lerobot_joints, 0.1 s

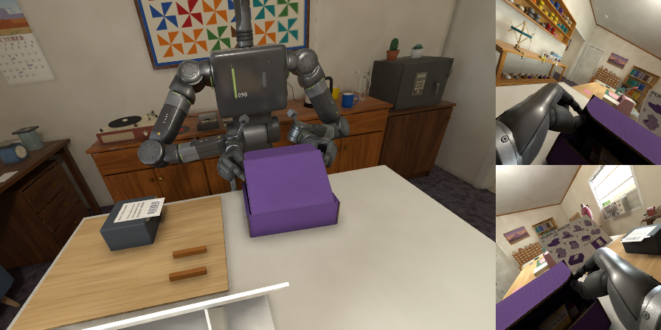R joints 34 36 -78 128 -46 -94 149, 436 -103 117, 86 40 -30, 48 -83 27, 0, tips 17 39 124, 16 55 126, 6 45 62, -10 43 56, -22 42 51. L joints 7 29 -45 128 -50 -64 133, 446 111 117, 82 -49 -30, -56 -78 -28, 0, tips 17 -40 124, 16 -55 125, 6 -45 63, -10 -43 56, -22 -42 51. Torso joints 339. Base. Camera 976 -146 458, -87 9 -49, 16 98 -10
{"right_j1.pos": 34.2, "right_j2.pos": 35.8, "right_j3.pos": -78.2, "right_j4.pos": 127.7, "right_j5.pos": -46.1, "right_j6.pos": -94.4, "right_j7.pos": 149.5, "right_grip.pos": 0, "right_thumb_x.pos": 16.8, "right_thumb_y.pos": 38.9, "right_thumb_z.pos": 124.0, "right_index_x.pos": 16.1, "right_index_y.pos": 54.7, "right_index_z.pos": 126.4, "right_middle_x.pos": 6.4, "right_middle_y.pos": 45.0, "right_middle_z.pos": 62.5, "right_ring_x.pos": -10.4, "right_ring_y.pos": 42.7, "right_ring_z.pos": 56.0, "right_little_x.pos": -21.9, "right_little_y.pos": 41.5, "right_little_z.pos": 51.1, "left_j1.pos": 6.9, "left_j2.pos": 29.0, "left_j3.pos": -45.3, "left_j4.pos": 128.2, "left_j5.pos": -49.6, "left_j6.pos": -64.3, "left_j7.pos": 132.6, "left_grip.pos": 0, "left_thumb_x.pos": 16.9, "left_thumb_y.pos": -39.8, "left_thumb_z.pos": 124.1, "left_index_x.pos": 16.2, "left_index_y.pos": -54.6, "left_index_z.pos": 125.2, "left_middle_x.pos": 6.3, "left_middle_y.pos": -45.3, "left_middle_z.pos": 62.9, "left_ring_x.pos": -9.9, "left_ring_y.pos": -43.3, "left_ring_z.pos": 55.8, "left_little_x.pos": -21.7, "left_little_y.pos": -41.6, "left_little_z.pos": 50.8, "t1.pos": 338.8, "forward.pos": 0.0, "left.pos": 0.0, "turn_left.pos": 0.0}

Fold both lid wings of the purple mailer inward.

{"right_j1.pos": 34.2, "right_j2.pos": 36.6, "right_j3.pos": -78.3, "right_j4.pos": 128.2, "right_j5.pos": -44.8, "right_j6.pos": -92.5, "right_j7.pos": 149.5, "right_grip.pos": 0, "right_thumb_x.pos": 15.7, "right_thumb_y.pos": 67.1, "right_thumb_z.pos": 110.4, "right_index_x.pos": 23.2, "right_index_y.pos": 19.6, "right_index_z.pos": 108.1, "right_middle_x.pos": 6.4, "right_middle_y.pos": 44.7, "right_middle_z.pos": 63.1, "right_ring_x.pos": -10.6, "right_ring_y.pos": 43.1, "right_ring_z.pos": 55.8, "right_little_x.pos": -21.5, "right_little_y.pos": 41.5, "right_little_z.pos": 51.1, "left_j1.pos": 7.3, "left_j2.pos": 29.7, "left_j3.pos": -45.3, "left_j4.pos": 128.3, "left_j5.pos": -47.4, "left_j6.pos": -63.2, "left_j7.pos": 132.0, "left_grip.pos": 0, "left_thumb_x.pos": 16.1, "left_thumb_y.pos": -68.7, "left_thumb_z.pos": 110.1, "left_index_x.pos": 22.4, "left_index_y.pos": -23.9, "left_index_z.pos": 108.9, "left_middle_x.pos": 6.3, "left_middle_y.pos": -45.2, "left_middle_z.pos": 62.7, "left_ring_x.pos": -10.0, "left_ring_y.pos": -43.5, "left_ring_z.pos": 55.6, "left_little_x.pos": -21.4, "left_little_y.pos": -41.5, "left_little_z.pos": 50.8, "t1.pos": 338.6, "forward.pos": 0.0, "left.pos": 0.0, "turn_left.pos": 0.0}
